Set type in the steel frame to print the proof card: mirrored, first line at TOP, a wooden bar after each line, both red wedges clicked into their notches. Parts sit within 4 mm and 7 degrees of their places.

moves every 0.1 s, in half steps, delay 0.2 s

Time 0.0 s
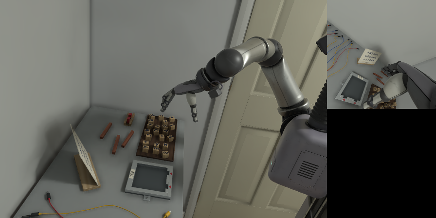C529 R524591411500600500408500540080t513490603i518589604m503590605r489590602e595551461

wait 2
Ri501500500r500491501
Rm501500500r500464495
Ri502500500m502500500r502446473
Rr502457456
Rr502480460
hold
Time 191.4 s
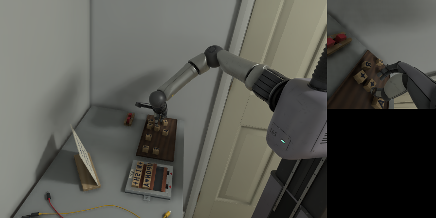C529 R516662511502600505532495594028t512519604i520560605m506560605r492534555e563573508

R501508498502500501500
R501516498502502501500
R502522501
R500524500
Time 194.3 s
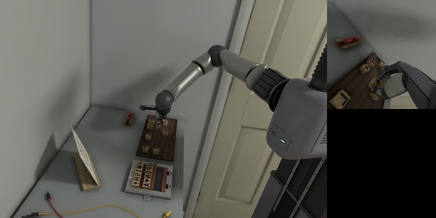C529 R516657502501600505507495600020t512522604i520556605m505556605r492534549e567573510

R504490403500454500500r500501499
R505492401500454500500
R507494402500454500500
R507496402500454500500
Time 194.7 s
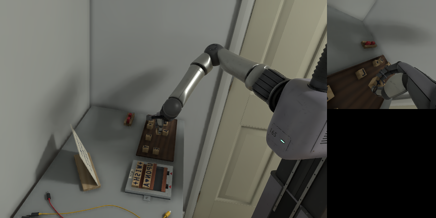C529 R517656486499600506479494598020t512522604i520556605m505556605r492535547e562571507

R507498402498454499500
R505500401498454499500
R504500403498454499500e459494455
R504502403499454502500
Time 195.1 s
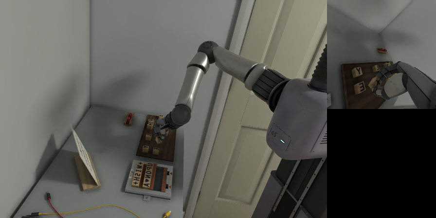C529 R517655469498600505454494588020t512522604i520556605m505556605r492536547e554568500

R507502402499454502500
R507504402500454500500
R507506402500454500500
R506508404498454499500
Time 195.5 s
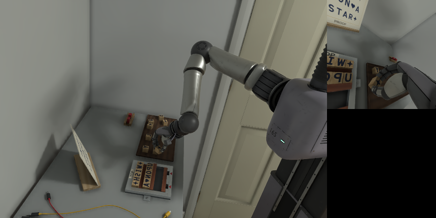C529 R518656452496600504431494572020t512523604i520556605m505556605r492536547e546567491

R506510404498454499500
R506510404500454500500
R506510404500454500500e474506441
R505510412500454500500e481508449
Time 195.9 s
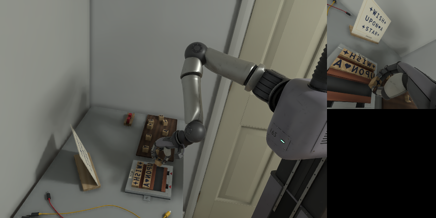C529 R518657436496600503414495551020t512523604i520556605m505556605r492536547e540566480

R504508426500454500500
R505506445500458500500
R503504460499466502500
R502502473499476502500
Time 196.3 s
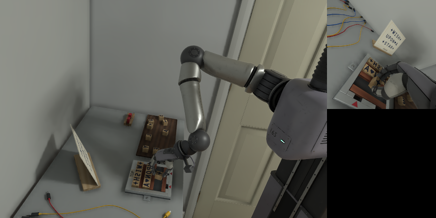C529 R519659420495600502404495526020t512523604i520556605m505556605r492536547e536567470

R502500485498484499500
hold
R502498497500496500500
hold
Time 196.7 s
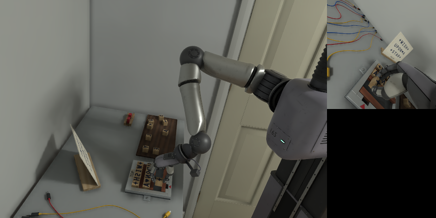C529 R519660415494600501401494510020t512523604i520556605m505556605r492536547e535567468

hold
R501506498
R499514497500498500500
R499524497
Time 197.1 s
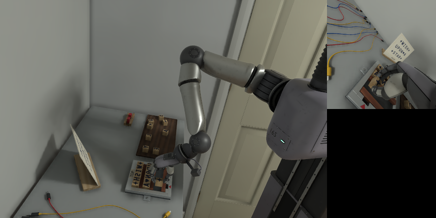C529 R519660415495600500400495507020t512523604i520556605m505556605r492536547e535567468

R500530496
R502528497
R502522497
R503516495
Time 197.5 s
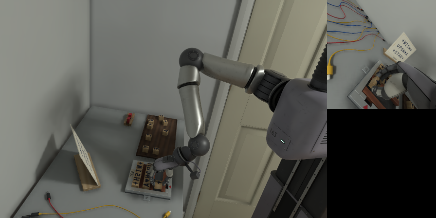C529 R519663415495600500400495506020t512523604i520556605m505556605r492536547e535569467

R501510494t501507499i499497500m500497499
Rt500502500i500499500m500499500
R500504496t501499500i500501500m500501500
Rt501498500i500502500m500502500
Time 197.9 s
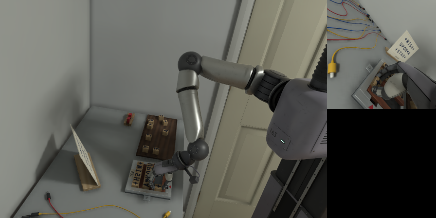C529 R519667414495600500400495506020t512522604i520556605m505556605r492536547e534571465

R502502497t501497500i500503500m500503500
R501498498
R501492498i500501500
R503484499t501497500
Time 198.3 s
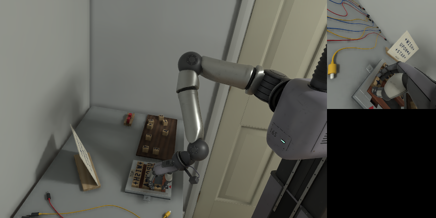C529 R519667414495600500400495506024t511521604i520558605m505558605r492536547e534571465

R502474501t501498500m500502500r500499502
R501470505500498500500i500501500m500501500r500499504
R499472513500496500500r500498505e510484531
R497478533500492500500r500499505
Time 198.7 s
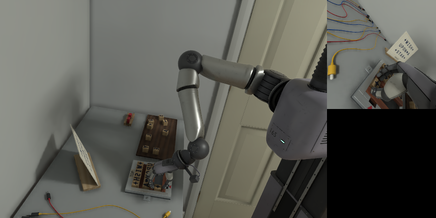C529 R519665414495600500400495506028t512519604i520559605m505559606r492535547e534570465

R494486557500490500500r500500505
R493488584500488500500
R491488606500488500500r500500502
R490486619500488500500
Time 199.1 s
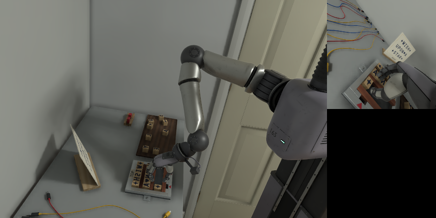C529 R518661419495600500400495503029t513518604i520560606m505560606r492534553e537566473

R489486626500490500500
R490488628500490500500e607496626
R489490630502488501500e618500615
R490494628500488500500e611492591
